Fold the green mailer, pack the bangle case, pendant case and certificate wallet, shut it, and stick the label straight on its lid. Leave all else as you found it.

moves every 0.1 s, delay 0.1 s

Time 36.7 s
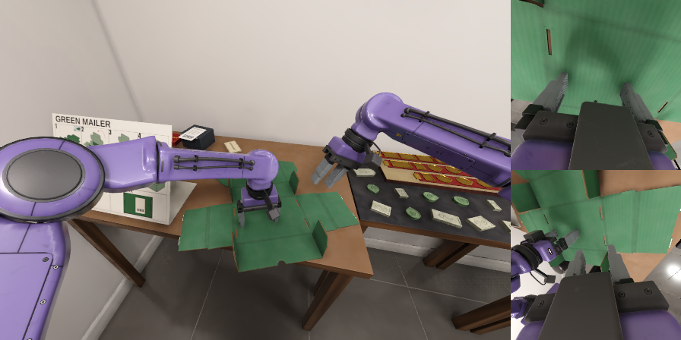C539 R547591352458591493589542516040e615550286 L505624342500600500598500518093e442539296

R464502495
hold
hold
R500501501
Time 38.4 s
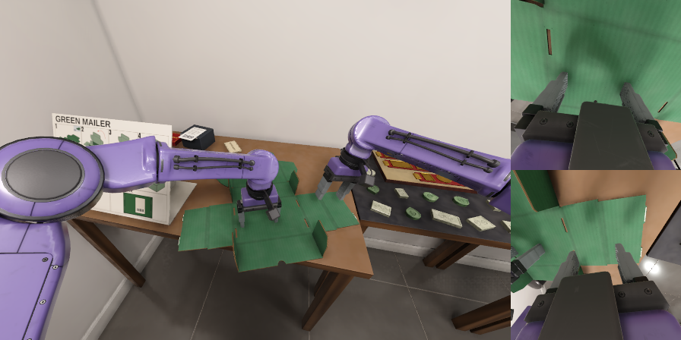C539 R564611355483598498597517517070e618555285 L505624342500600500598500518093e442539295

R528533506501500491500
R515528504501500492500
R504520502501500494500
R499512500
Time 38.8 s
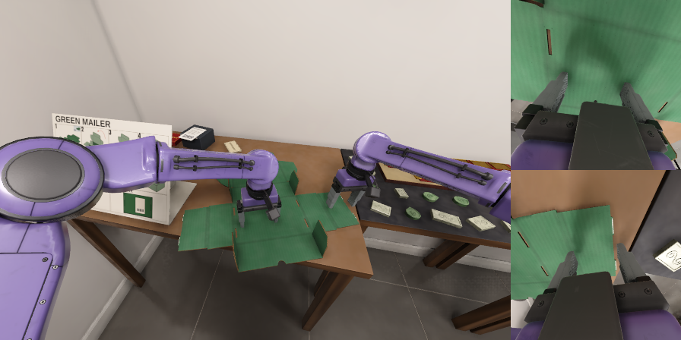C539 R573622357493600499598507517070e618557286 L505624342500600500598500518093e442539295

R496505500
R493502500
R491502499
hold
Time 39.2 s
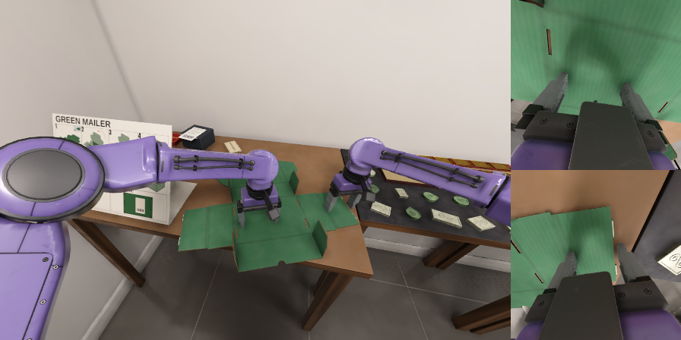C539 R572624357496600500598504517071e618557286 L505624342500600500598500518093e442539296

R495499500
R496496500e500502501
R495491500
R495487500
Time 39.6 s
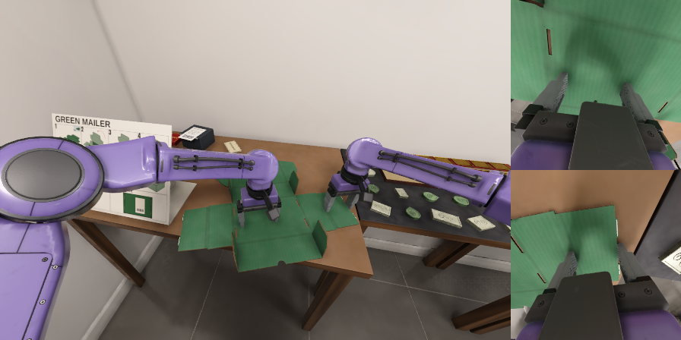C539 R571624356496600500598504517072e617556286 L505624342500600500598500518093e442539295

R493483500
R492480500499500502500
R490479499499500504500
R488479499499500505500
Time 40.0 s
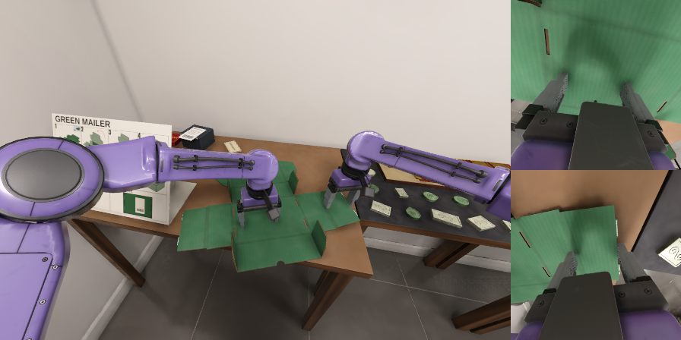C539 R570618356495600500598505517072e617555286 L505624342500600500599500517094e442539296

R486480499499500506500
R486481499499500507500
R497493501 L499506500
R516513503500500501500e508511497
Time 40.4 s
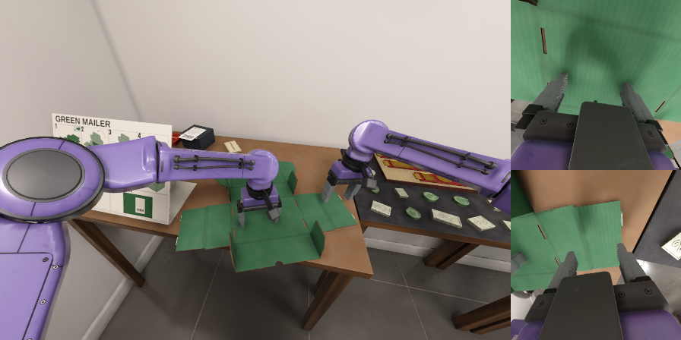C539 R566611355490599499598511517070e616553285 L505624342500600500599500517094e442539296

R525532505500500497500e509516498
R519540504501500495500e505515502
R505531502500500498500e502511503
R494514500499500504500
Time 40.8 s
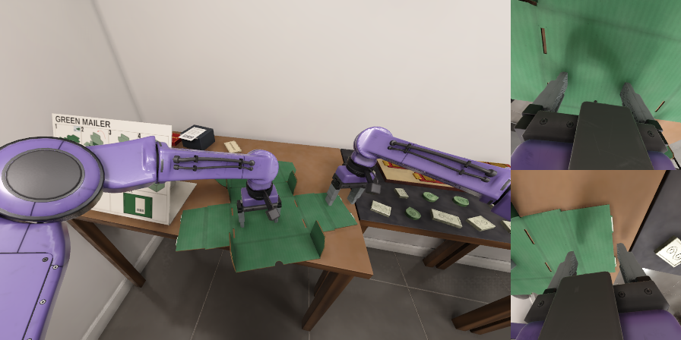C539 R572620357491600499598509517070e618557285 L505624342500600500599500517094e442539295

R489493499498500511500
R487477498497500517500
R484465498497500520500
R481459498497500521500
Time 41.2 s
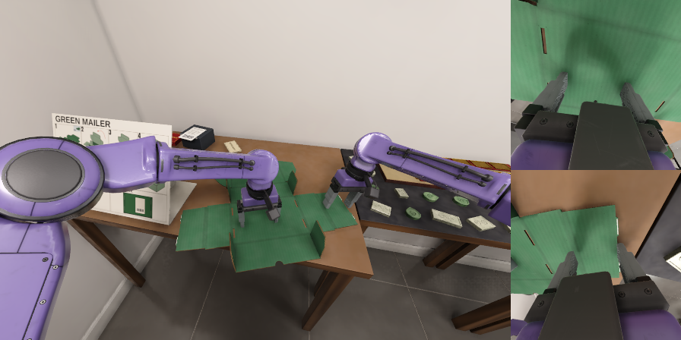C539 R568618356478597496596522516070e620558284 L505624342500600500599500517094e442539295

R476457497497500518500
R471456496498500513500
R466457495498500508490e492488504
R461461495e488486507
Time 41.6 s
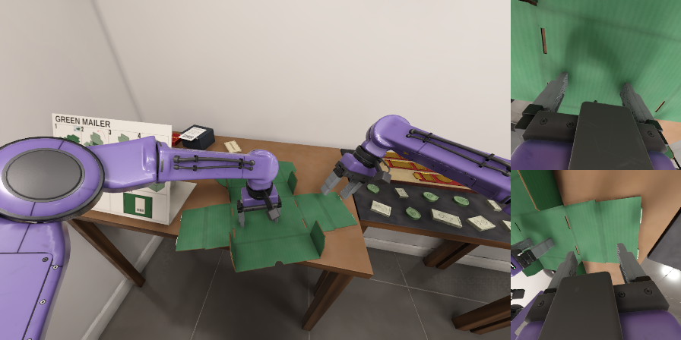C539 R561604355460591494590541515070e620557283 L505624342500600500599500517094e442539296

R457468494499499501490
R452476493500500499500
R449485492500500498490
R447495492500500497500
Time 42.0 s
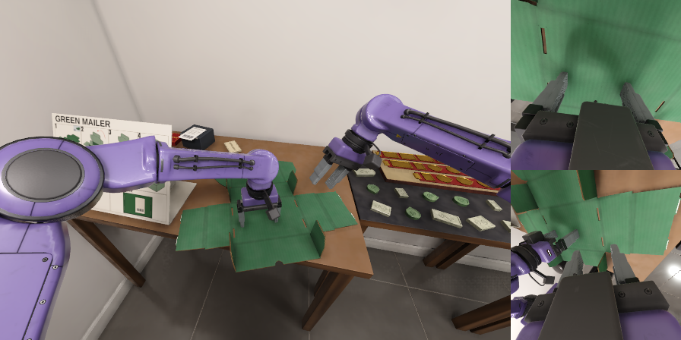C539 R545591352458590493589543515041e613549287 L505624342500600500599500517094e442539295

R456501494e481491513
R473503497
hold
R498501500
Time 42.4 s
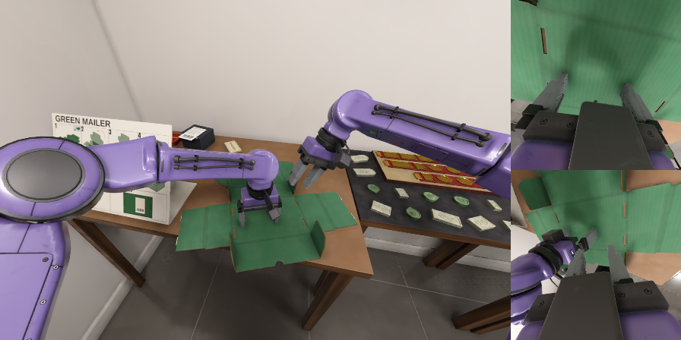C539 R531591349460592493590540515040e608547290 L506624342500600500599500517094e442539295

hold
hold
L491489498500500499494
L480474496500500499489
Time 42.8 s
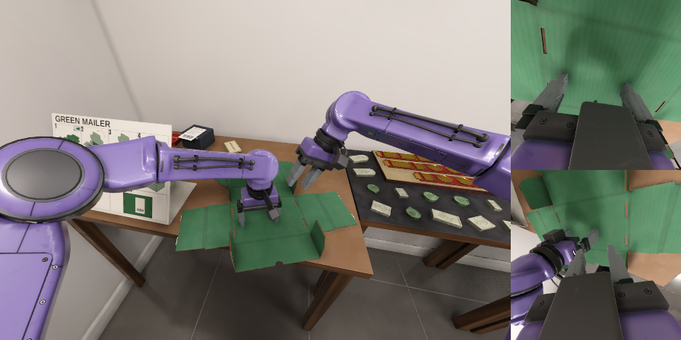C539 R531591349460591493590541516040e608547290 L505624342500600500599500517094e441539295

L464470493500500498500
R498501498501500498518 L451479489500500498494e452484482
R492511492502500492500 L443491487500500498500e445491481
R484524487503500485519 L440496487500500498495e444495478
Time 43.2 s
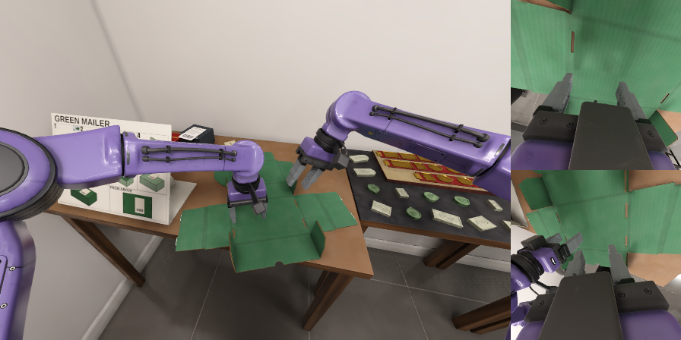C539 R531591349460591493590540516057e608547290 L495616340502600500599498517077e431533290

R478533482503500480500 L439497486e445498475
R476535480504500478518 L440497485500500498500
R478536480504500477500 L443500482501500494500
R481538482504500478500 L448503479501500489500
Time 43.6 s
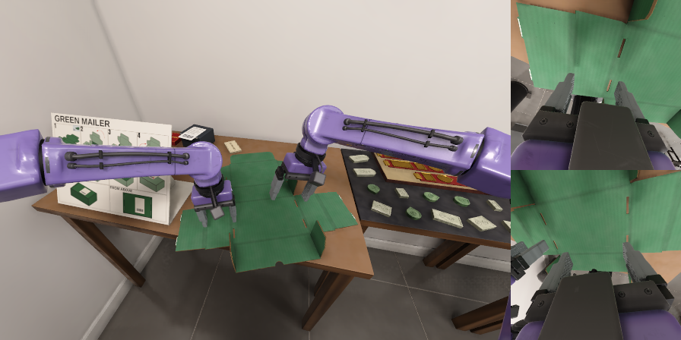C539 R525601344480598496596521517094e601542292 L474614335505600501598495517072e412532282

R486546487503500485500e469497515 L453506476502500484500e430529456
R490554492e482511517 L458508474502500482500e432540452
R496549496e493517515 L470514477502500484500e445542459
R499535498500500500500e497513510 L484519483502500488500
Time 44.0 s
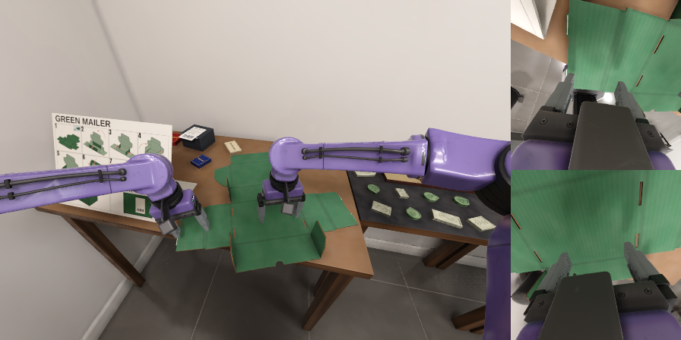C539 R519619339500600500599500517094e589541299 L456616326524597504596476517072e385545263

R501518500 L499523491501500493500
R501508500 L508522497
L511513501
L510498503
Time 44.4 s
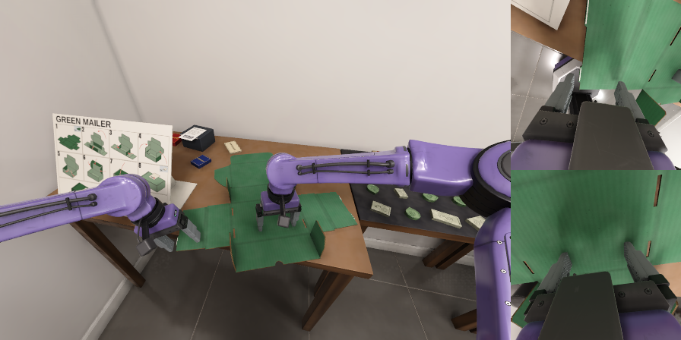C539 R519624339500600501599500517093e588542300 L455624323532594506593467516072e381550263

L508483503500500499500
L507474503500500498497
L512466503501500496497
L518460505501500494500e503492497
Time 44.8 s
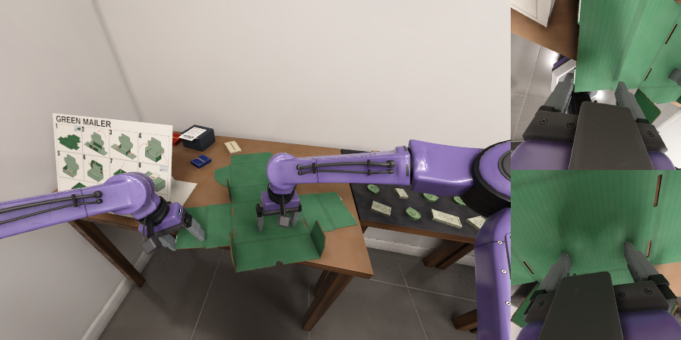C539 R519624339500600501599500517093e589542300 L457618323533594505593467516071e383547262

L528453506501501493500e507489501
L538449508501501492489e514484507
L547450509501500493500e522477513
L552456510501500495489e529474518
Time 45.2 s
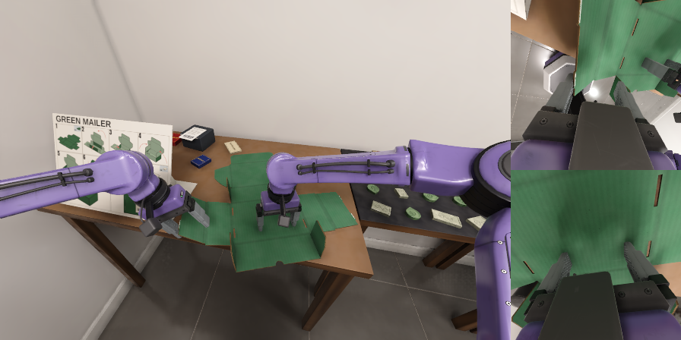C539 R519623339500600501599500517093e589542300 L467602325540591507590460515061e387541264

L554467510e535473522
L555478510500500500490e540475524
L555489510500500501500e544479525
L552498509500500502500e543484525
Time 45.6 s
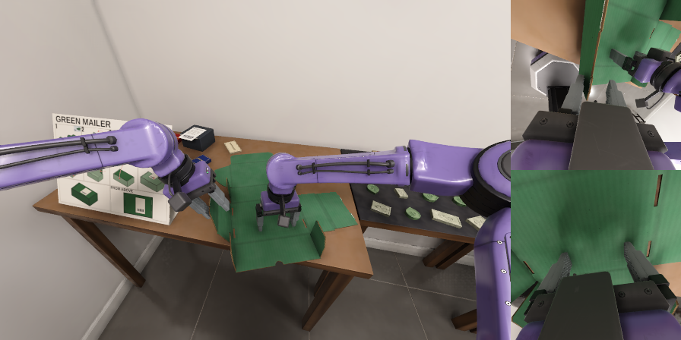C539 R519624339500600501599500517093e588542300 L482591328542591507589458515040e396534270

L536502507e530491517
L519502504
hold
hold
